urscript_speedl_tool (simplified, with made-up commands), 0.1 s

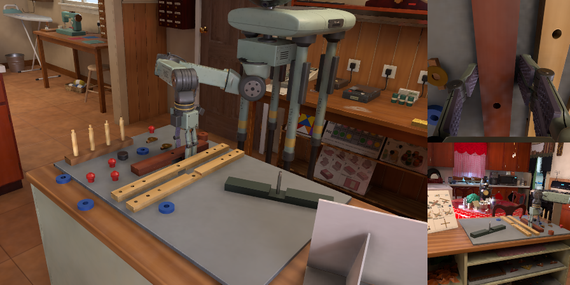R -81 523 1093, 0 100 0, 72 0 -70, 55. Base. Camera 556, 2 41 91, 100 -4 0

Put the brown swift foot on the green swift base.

speedl(in_tool([0.000, 0.000, 0.000, 0.00, 0.00, 0.00]), a=5)
rq_move(219)
set_base([0.000, 0.000, 0.00])
